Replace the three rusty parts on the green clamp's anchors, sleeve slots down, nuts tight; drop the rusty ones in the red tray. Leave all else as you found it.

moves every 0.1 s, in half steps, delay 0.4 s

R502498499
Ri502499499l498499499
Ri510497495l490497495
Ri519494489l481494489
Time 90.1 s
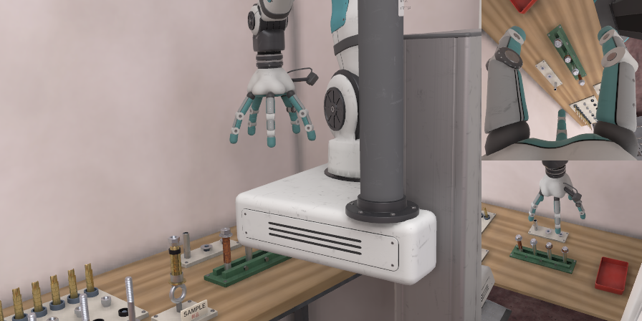C511 R516553593500600500434500425158t500410647i585472647m553573647r447573647l415472647e543440509

Ri518494489l482494489
Ri516495489l484495489
Ri512496491l488496491
Ri507498494l493498494
Ri504499496l496499496
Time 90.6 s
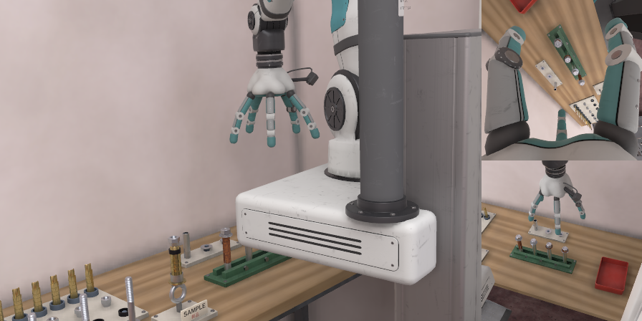C511 R516553593500600500434500425158t500410647i598468640m553573647r447573647l402468640e543440509

hold
R503494500500518500500t500504500m498497500r502497500
R504488502500546500500t500507500m496494500r504494500
R506484501500572500500t500510500m494492500r506492500
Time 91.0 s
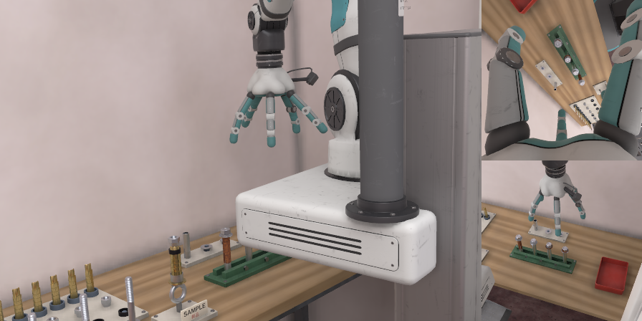C511 R516553593500600500434500425158t500410647i611464631m553573647r447573647l389464631e543440509

R506482501500592500500t500510500m494492500r506492500
R506484501500602500500t500509500m494492500r506492500
R506486501500604500500t500507500m494491500r506491500
R505484504500604500500t500505500m494491500r506491500
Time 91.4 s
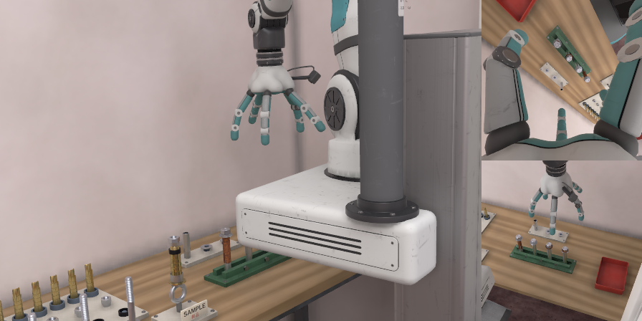C511 R516551594500600500419500442153t500415647i612464629m550568647r450568647l388464629e543440509

R505484504500604500500t500505500m494491500r506491500
R505484504501606502500t500506500m493491500r507491500
R506484501501606502500t500507500m493491500r507491500
R506484501500604500500t500508500m493491500r507491500
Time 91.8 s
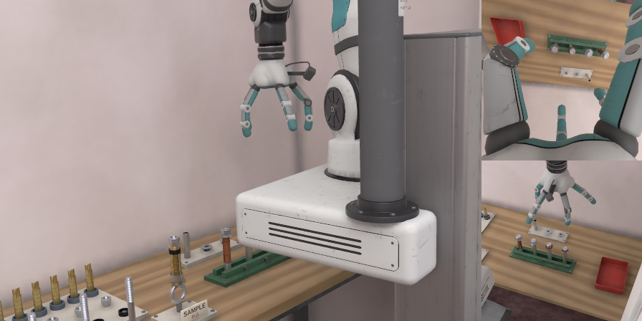C511 R517548594500600500401500513128t500427647i613464629m542558647r458558647l387464629e544439507

R506486501500604500500t500508500m493491500r507491500
R507486502500604500500t500508500m493491500r507491500
R507484502498606501500t500508500m493490500r507490500
R505484504498606501500t500508500m493490500r507490500
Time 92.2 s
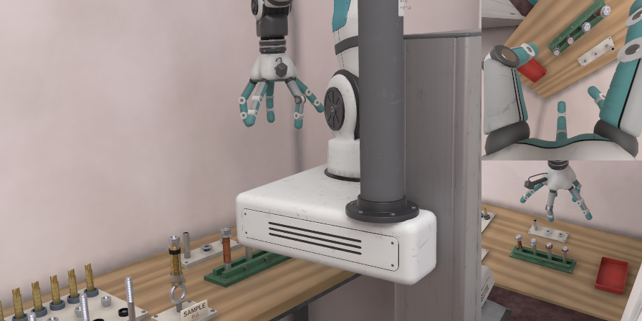C511 R518545595500600500440499580106t500434647i613464629m534547647r466547647l387464629e544439506

R505486504500604500500t500509500m493490500r507490500
R507486502500604500500t500510500m493490500r507490500
R507486502500606500500t500511500m493490500r507490500
R508484504500606500500t500512499m493490499r507490499
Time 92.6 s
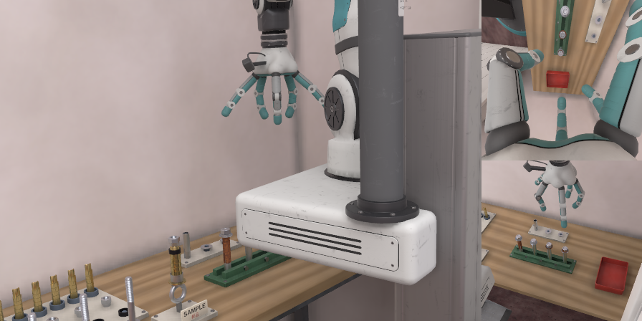C511 R519542595500600500514500599081t500444647i613464629m527537647r473537647l387464629e544439505

R508484504500604500500t500512499m496495499r504495499
R508484504500604500500t500512500m497496500r503496500
R510486503500582500500t500511500r502498500
R510488503500550500500t500509500m500499500r500499500
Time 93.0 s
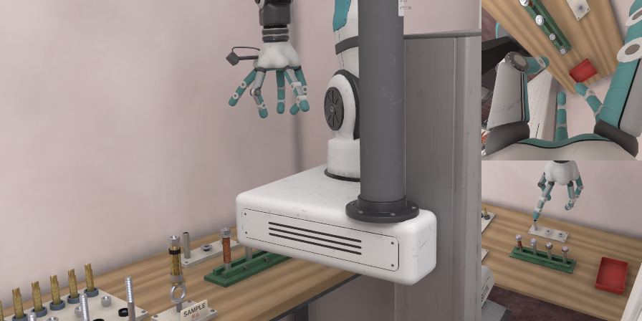C511 R520539596500600500574500567058t500454647i613464629m519527647r480527647l387464629e545439505

R508490504500524500500t500509496i499500501m494491496r506491496l501500501
R505492504t500501500i500500501m499499500r501499500l500500501
Rt500502501
Rt500507498i498501502m497496498r503496498l502501502
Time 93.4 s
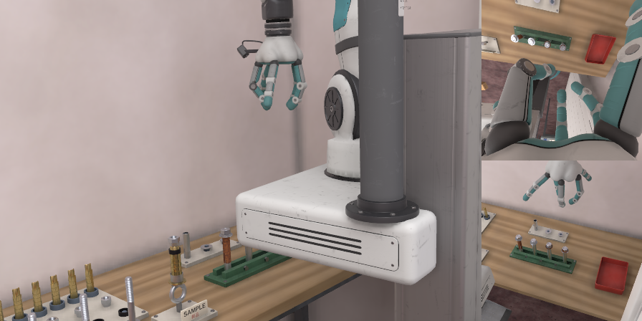C511 R522536597500600500600500497037t500471647i613464629m515521647r485520647l387464629e545439505

Rt500501501i498500501m502502501r498502501l502500501
Ri500500499m501502501r499502501l500500499
Ri502499498l498499498
Rm501502500
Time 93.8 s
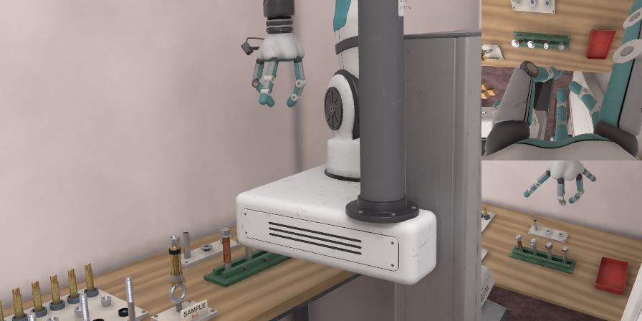C511 R522535598500600500600500491030t500475646i613463629m513518646r487518646l387463629e545439505

Ri501500500l499500500
hold
hold
hold
R502498499
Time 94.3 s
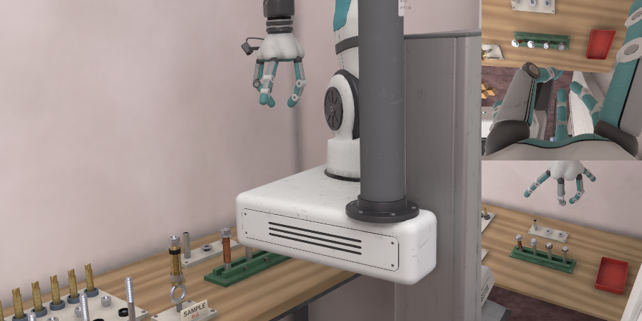C511 R522535598500600500600500491031t500476647i612463629m514519647r487519647l388463629e545439505

R503498498
hold
hold
hold
hold
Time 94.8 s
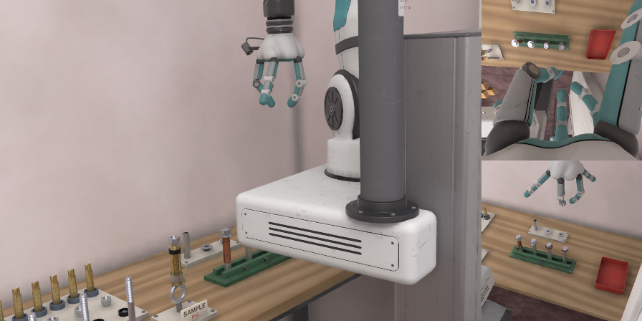C511 R522535598500600500600500491031t500476647i613463629m514520646r486519647l387463629e545439505

R502504499e500506500
R502516499e500518500
R502528499e502530499
R502536499e500538500
R502544499e500542500
R500552500e500544503
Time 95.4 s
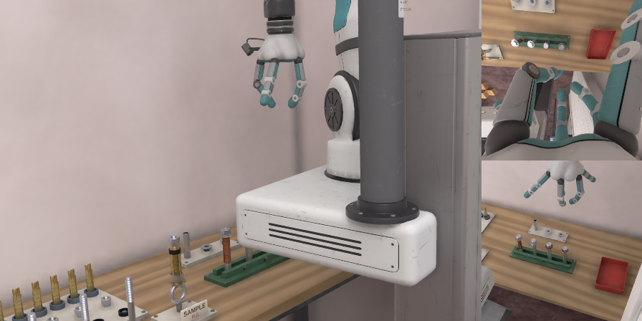C511 R522536598500600500600500491031t500476647i613464629m514520646r486519647l387463629e545439504

R500550500e500544503
R502544499e500542500
R502540499e502540499
R502536499e500540497
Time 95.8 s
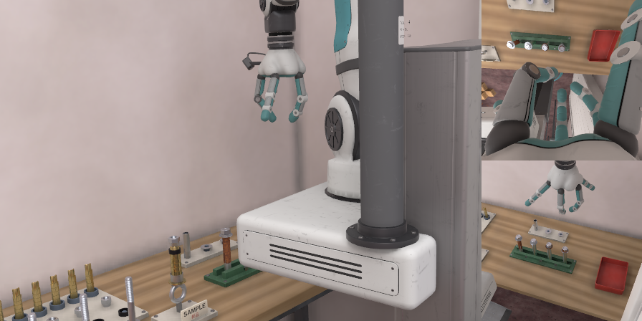C511 R522545598500600500600500491031t500476647i613464629m514520646r486519647l387463629e545447504

R502538499e500540497
R502542499e500540500
R502540499e500540500
R502536499e500540497
